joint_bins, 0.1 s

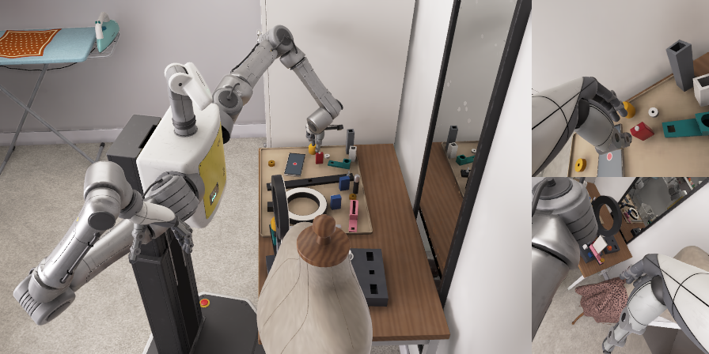R joints 125 147 -66 125 -47 113 158, 130 -426 571, -3 -23 -97, 76 63 -17, 104, tips 9 -10 133, 25 112 135, 7 113 135, -11 113 131. L joints 65 95 -110 103 -118 68 -35, 345 629 96, 0 -1 -100, 32 -95 0, 29, tips 15 -28 134, 25 -73 136, 7 -73 135, -11 -43 71. Torso joints 796. Base. Camera 588 -1190 1515, -19 73 -65, 98 22 -4

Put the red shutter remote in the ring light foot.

128 128 128 128 128 128 128 255 128 128 128 128 128 128 128 128 128 128 128 128 127 126 128 126 128 127 128 71 128 128 128 128 128 128 128 128 128 128 128 128 128 128 128 128
